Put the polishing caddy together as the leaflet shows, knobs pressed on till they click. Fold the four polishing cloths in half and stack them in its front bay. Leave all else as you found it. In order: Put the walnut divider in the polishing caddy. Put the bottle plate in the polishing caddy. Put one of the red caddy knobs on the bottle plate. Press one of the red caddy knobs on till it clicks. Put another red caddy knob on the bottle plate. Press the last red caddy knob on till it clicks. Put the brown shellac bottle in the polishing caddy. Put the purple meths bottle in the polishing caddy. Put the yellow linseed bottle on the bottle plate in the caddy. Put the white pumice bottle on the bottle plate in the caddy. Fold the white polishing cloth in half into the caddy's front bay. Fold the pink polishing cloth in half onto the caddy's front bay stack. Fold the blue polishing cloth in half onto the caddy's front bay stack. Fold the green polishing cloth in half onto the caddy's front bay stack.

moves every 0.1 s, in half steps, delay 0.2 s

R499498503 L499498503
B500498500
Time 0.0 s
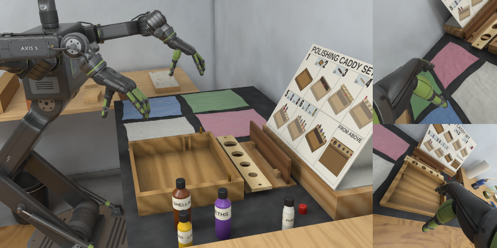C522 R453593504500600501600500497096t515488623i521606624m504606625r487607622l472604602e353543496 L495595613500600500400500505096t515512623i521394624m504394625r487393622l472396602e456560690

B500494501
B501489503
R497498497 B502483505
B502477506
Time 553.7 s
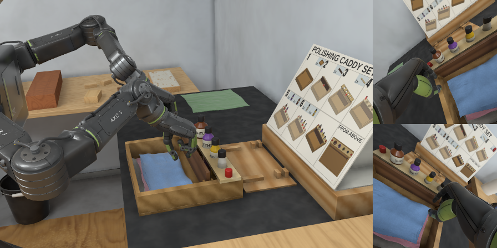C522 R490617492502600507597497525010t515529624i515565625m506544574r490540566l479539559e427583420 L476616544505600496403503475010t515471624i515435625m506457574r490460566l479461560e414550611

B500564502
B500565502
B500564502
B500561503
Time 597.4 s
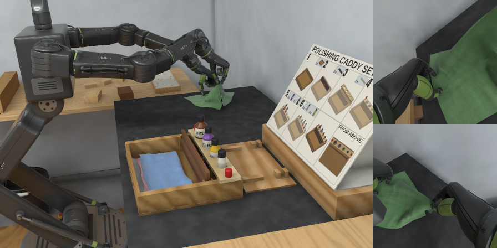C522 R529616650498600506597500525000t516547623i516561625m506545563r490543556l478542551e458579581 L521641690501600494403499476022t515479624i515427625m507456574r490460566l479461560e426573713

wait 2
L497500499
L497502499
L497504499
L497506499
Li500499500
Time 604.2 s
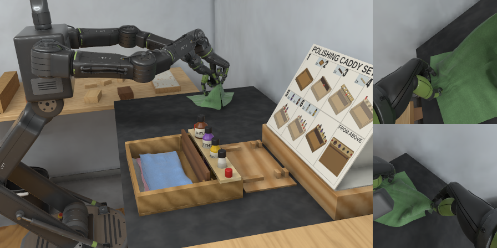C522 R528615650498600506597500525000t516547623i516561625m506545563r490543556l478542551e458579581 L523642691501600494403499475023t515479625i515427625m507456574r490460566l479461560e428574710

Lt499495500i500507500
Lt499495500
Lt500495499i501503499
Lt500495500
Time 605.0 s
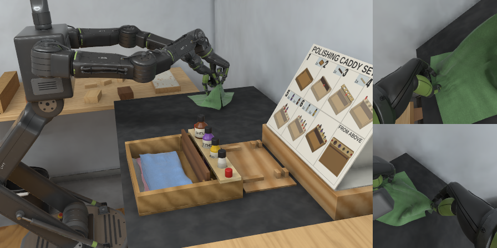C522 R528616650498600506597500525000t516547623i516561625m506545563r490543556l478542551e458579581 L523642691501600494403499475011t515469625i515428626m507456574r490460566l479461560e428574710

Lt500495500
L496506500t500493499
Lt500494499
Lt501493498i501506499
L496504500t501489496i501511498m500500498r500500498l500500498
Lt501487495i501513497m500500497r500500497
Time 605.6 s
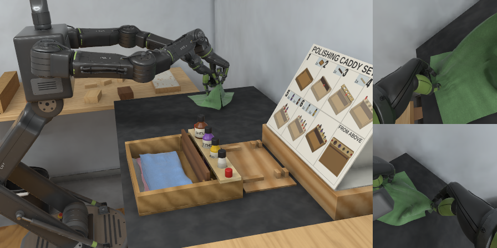C522 R528615650498600506597500525000t516547623i516561625m506545563r490543556l478542551e458579581 L523642691500600494403499475009t515466625i515428626m507456574r490460566l479461560e428574710

Lm500500497l501500497
L496502500m500500497r500500497
L495502498m500500497r500500497l501499497
Lt500499500m500500497
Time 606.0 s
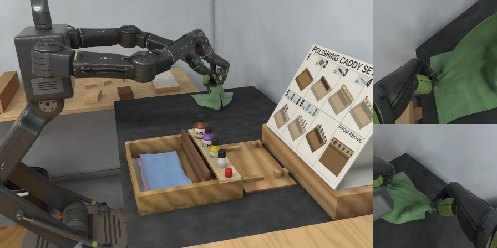C522 R529616650498600506597500525000t516547623i516561625m506545563r490543556l478542551e458579581 L523642691500600494403499475000t516454621i516437624m507456570r491460563l480461557e428575710

L495504498m500500497r500500497l500500498
Lt500498500m500500497l500500498
Lm500500497r499500497l500500498
Lm500500497r499499498l500499498
Lm500499498
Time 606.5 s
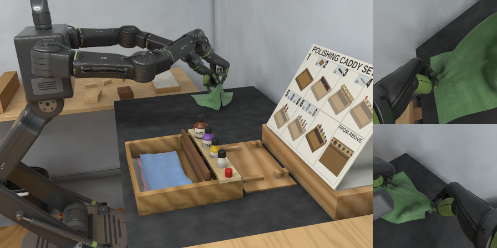C522 R529615650498600506597500525000t516547623i516561625m506545563r490543556l478542551e458579581 L523642691501600494403499475000t516454621i516437623m507456566r491460559l479461553e428575710

Lr500499499l500499499
L495506498i501504499r500499499l500499499
Lr500499499
Lr500498499l500499499
L495504498
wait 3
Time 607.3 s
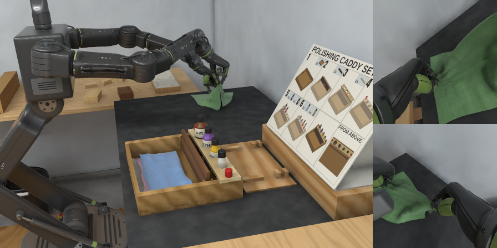C522 R528615650498600506597500525000t516547623i516561625m506545563r490543556l478542551e458579581 L523642691501600494403499475000t516454622i516437623m507455563r490457556l478458551e428575710

hold
hold
hold
L495506498
hold
L495504498
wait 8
L495502498500502500500
L495500498
L495496498
L495492498
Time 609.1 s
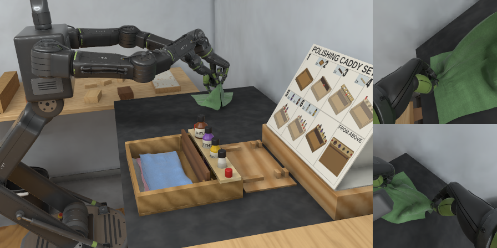C522 R529616650498600506597500525000t516547623i516561625m506545563r490543556l478542551e458579581 L523642691501600494403499476000t516454621i516437624m507455563r490457556l478458551e427575710

L496486500
L496482502t500498499
L496480502
L496478502
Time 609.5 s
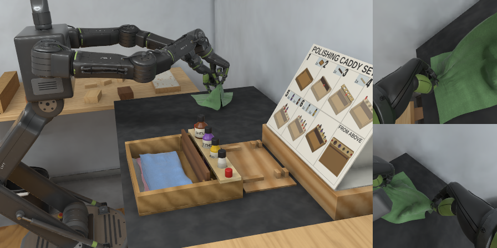C522 R529616650498600506597500525000t516547623i516561625m506545563r490543556l478542551e458579581 L523640691500600494403499476000t516454622i516438623m507455563r490457556l478458551e427573711

L494476502
L495476504
L495476504
L493476503
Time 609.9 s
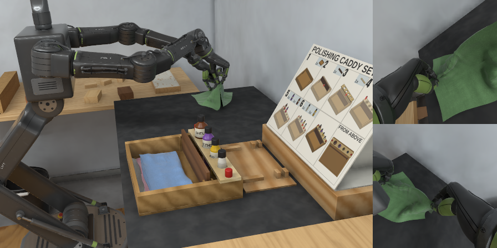C522 R529616650498600506597500525000t516547623i516561625m506545563r490543556l478542551e458579581 L523636692501600494403499476000t516454621i516438623m507455563r490457556l478458551e426571713

L493478503
L495482504
hold
hold
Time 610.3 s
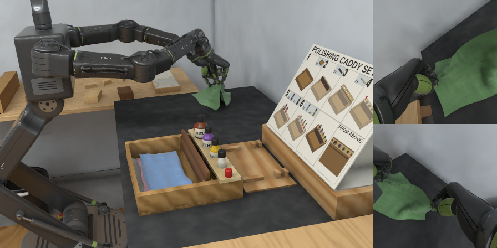C522 R529616650498600506597500525000t516547623i516561625m506545563r490543556l478542551e458579581 L522632693501600494403499476000t516454621i516438623m507455563r490457556l478458551e426569714

hold
hold
L494492501
R499496498 L492488501
R499494498 L492486501
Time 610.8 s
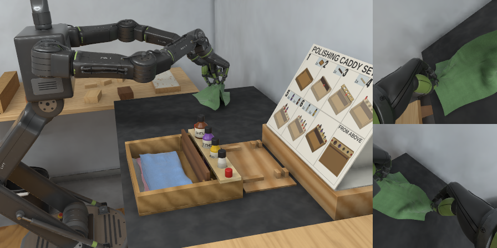C522 R529616650498600506597500525000t516547623i516561625m506545563r490543556l478542551e458579581 L522632693500600494403499476000t516454621i516438623m507455563r490457556l478458551e425568715

R498494496 L492486501
R498494496 L492484501
R498494496 L493480503
R499494498 L490478502
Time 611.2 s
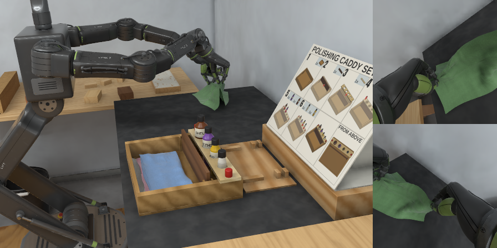C522 R529615650498600506597500525000t516547623i516561625m506545563r490543556l478542551e458579581 L521629693500600495403499476000t516454621i516438623m507455563r490457556l478458551e425566716

R498494496 L490478502
R498492496 L490478502
R498490496 L490478502
R498490496 L491474504
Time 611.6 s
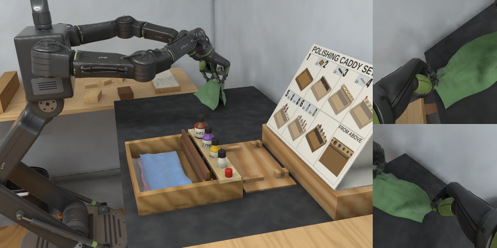C522 R529614649498600506597500525000t516547623i516561625m506545563r490543556l478542551e458579581 L519625694501600495403499476000t516454621i516438623m507455563r490457556l478458551e423564718

R497490497 L490472502
R497488497 L490472502
R497486497 L490470502
R497484497e500488500 L492468501
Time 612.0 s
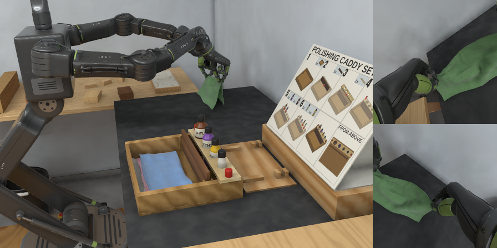C522 R529613649498600506597500525000t516547623i516561625m506545563r490543556l478542551e458578581 L518620695501600495403499476000t516454621i516438623m507455563r490457556l478458551e422561720

R494484496e501488497 L492468501
R493482494 L491466499
R491482493 L490464498
R491478493 L489466496
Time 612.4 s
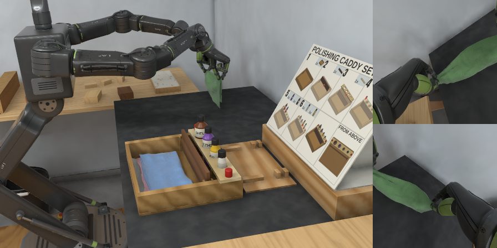C522 R529610649498600506597500525000t516547623i516561625m506545563r490543556l478542551e458576580 L516614696501600495403499476000t516454621i516438623m507455563r490457556l478458551e420558722

R488478492 L489466494
R485478489 L487466490
R482478484 L484470487
R481476480 L480470484499500498500
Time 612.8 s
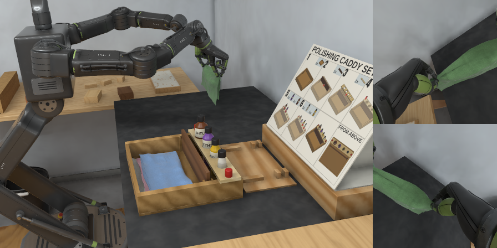C522 R527606647499600506597500525000t516547623i516561625m506545563r490543556l478542551e459575577 L514607695501600495403499476000t516454621i516438623m507455563r490457556l478458551e419554723

R478476479 L478472479
R475478476 L475476476
R470480471500500500500 L473478472
R469480468 L471480467
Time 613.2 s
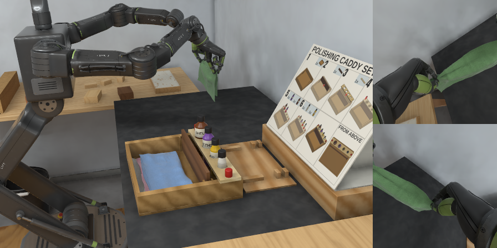C522 R523601643499600506597500525000t516547623i516561625m506545563r490543556l478542551e459574571 L510601691501600494403500476000t516454621i516438623m507455563r490457556l478458551e417551725

R467480464 L467482464
R466482460500500500500 L464484461
R465484458e492500451 L463486459
R461486456e491498449 L461486456
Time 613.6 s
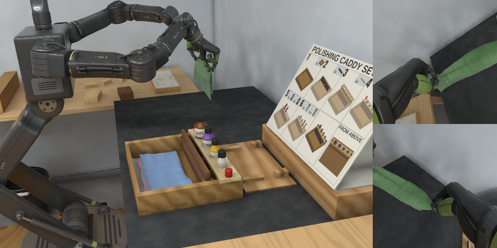C522 R516598636499600506597500525000t516547623i516561625m506545563r490543556l478542551e458575561 L504598684501600494403500476000t516454621i516438623m507455563r490457556l478458551e415547725

R459488455e490502450 L458488453
R458492453e487506449 L457492451500500500500
R458488453500500500500e485504450 L459488450
R457492451e483506451 L457492451
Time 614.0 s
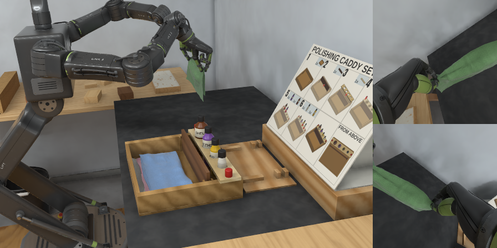C522 R508595627499600506597499525000t516547623i516561625m506545563r490543556l478542551e456575550 L496596675501600495403500476000t516454621i516438623m507455563r490457556l478458551e414544725

R458492453e482504453 L458492453
R459494455e480502454 L459496455
R460496456e478502455 L461496456
R463496459e478500453 L464494457
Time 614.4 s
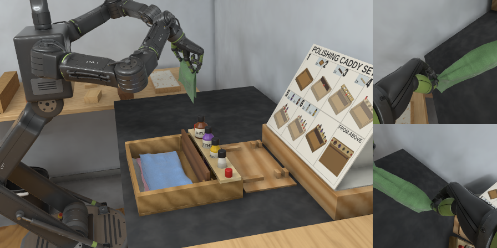C522 R500594616499600506597499524000t516547623i516561625m506545563r490543556l478542551e452576539 L487594664502600495403500476000t516454621i516438623m507455563r490457556l478458551e415541722

R466496460500500500500 L465496458e505486481
R466496462 L466498462
R468494466 L470494465
R471500469 L471500467
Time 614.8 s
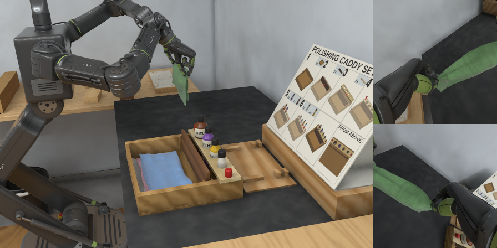C522 R492594607500600506597499524000t516547623i516561625m506545563r490543556l478542551e447575529 L480594655502600495403500476000t516454621i516438623m507455563r490457556l478458551e416538718

R474496470 L472498471
R475498472 L475498472
R476498475 L476498473
R477498477 L477498477
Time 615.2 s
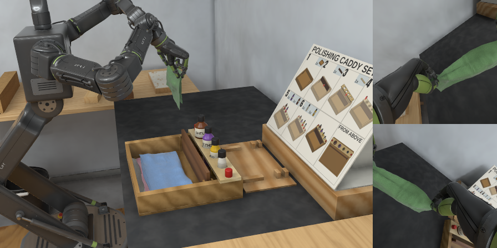C522 R486594600499600506597499524000t516547623i516561625m506545563r490543556l478542551e442576522 L474594648502600495403500476000t516454621i516438623m507455563r490457556l478458551e417536714

R480496478 L480498478
R481496480 L482498479
R482498484 L481498482
R485498485 L483498486
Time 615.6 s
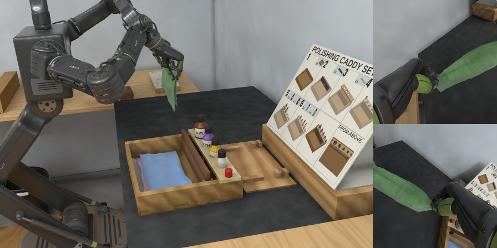C522 R482594594499600506597499524000t516547623i516561625m506545563r490543556l478542551e437575517 L470594642502600495403500476000t516454621i516438623m507455563r490457556l478458551e419535711

R486498487 L486498487
hold
hold
hold
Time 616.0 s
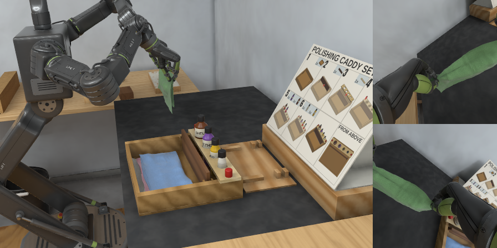C522 R479594591499600506597499524000t516547623i516561625m506545563r490543556l478542551e434575514 L467594639501600495403500476000t516454621i516438623m507455563r490457556l478458551e419534709

hold
L496498502499500498500
hold
hold
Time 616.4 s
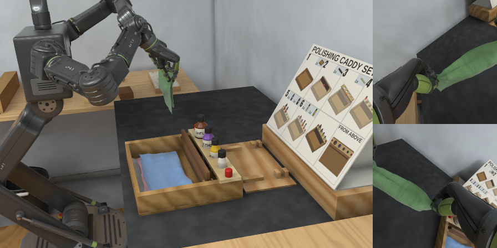C522 R480594591499600506597499524000t516547623i516561625m506545563r490543556l478542551e435575514 L467594639501600495403500476000t516454621i516438623m507455563r490457556l478458551e419534709

L498498501
hold
hold
hold
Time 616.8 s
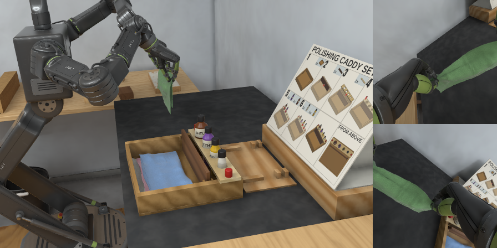C522 R479594591499600506597499524000t516547623i516561625m506545563r490543556l478542551e435575514 L467594639502600495403501476000t516454621i516438623m507455563r490457556l478458551e419534709

hold
hold
B499496500
B496489500
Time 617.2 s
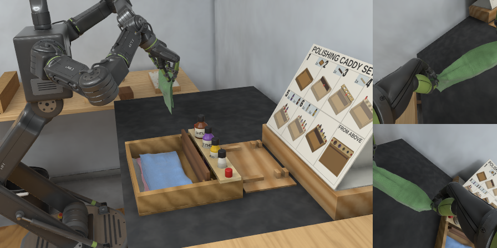C522 R480594591499600506597499524000t516547623i516561625m506545563r490543556l478542551e435575514 L467594639502600495403501476000t516454621i516438623m507455563r490457556l478458551e419534709

R497498499 B494481500
B491473500
B489466500
B487460500
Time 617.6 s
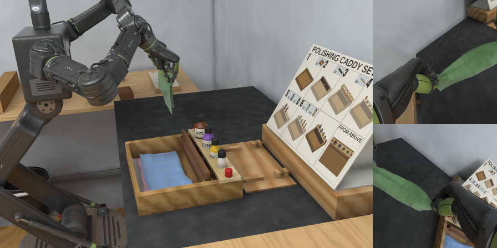C522 R479594586499600506597500524000t516547623i516561625m506545563r490543556l478542551e434575506 L466594634502600494403501476000t516454621i516438623m507455563r490457556l478458551e419534701

B486455499
B484450499
B483447499
B482443500
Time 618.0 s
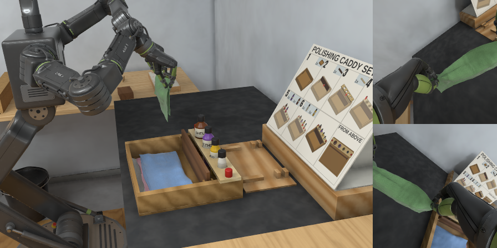C522 R477594566499600506597499524000t516547623i516561625m506545563r490543556l478542551e432575486 L465594614502600495403501476000t516454621i516438623m507455563r490457556l478458551e417534681

B481440500
B480438500
B480438499
B480438499
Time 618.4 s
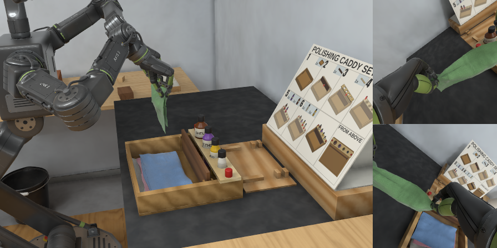C522 R475594540499600506597499524000t516547623i516561625m506545563r490543556l478542551e430575460 L463594588502600495403501476000t516454621i516438623m507455563r490457556l478458551e415534655

B480439499
B481442500
B482445500
B484448500
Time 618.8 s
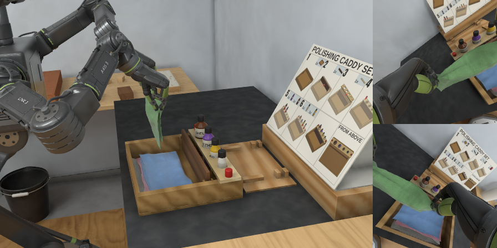C522 R473594511499600506597499524000t516547623i516561625m506545563r490543556l478542551e427575432 L460594559502600495403501476000t516454621i516438623m507455563r490457556l478458551e413534627

B485453499
B487459499
B488464500
B491471500
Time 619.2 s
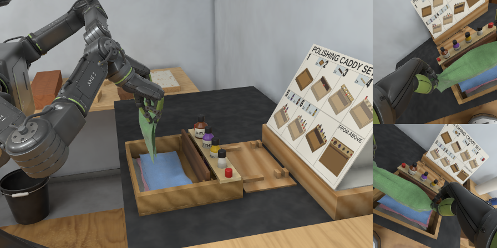C522 R471594489499600506597499524000t516547623i516561625m506545563r490543556l478542551e425575410 L458594537502600495403501476000t516454621i516438623m507455563r490457556l478458551e411534606

B493478500
B495486500
B498493500
hold
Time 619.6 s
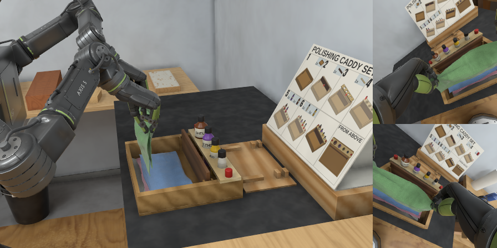C522 R469594477499600506597499524000t516547623i516561625m506545563r490543556l478542551e425575400 L457594525502600495403501476000t516454621i516438623m507455563r490457556l478458551e410534595

hold
hold
hold
hold
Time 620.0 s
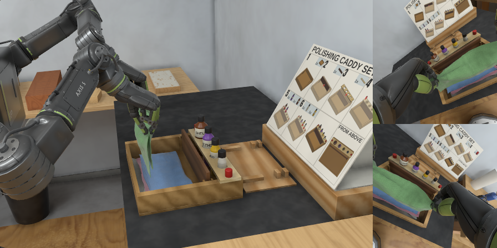C522 R470594477499600506597499524000t516547623i516561625m506545563r490543556l478542551e424575399 L457594525502600494403501476000t516454621i516438623m507455563r490457556l478458551e410534595

hold
hold
hold
hold
